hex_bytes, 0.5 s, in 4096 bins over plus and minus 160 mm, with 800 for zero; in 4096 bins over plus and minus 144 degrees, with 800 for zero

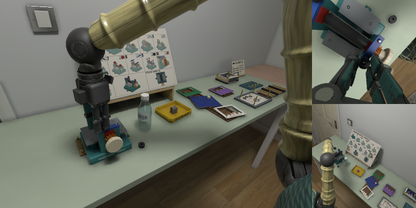R -165 309 404, 0 100 0, 78 0 -63, 21. Base. Camera 458, 2 49 87, 100 -5 0

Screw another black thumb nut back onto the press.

7FD7FF7E78017FF7BBE35800800800
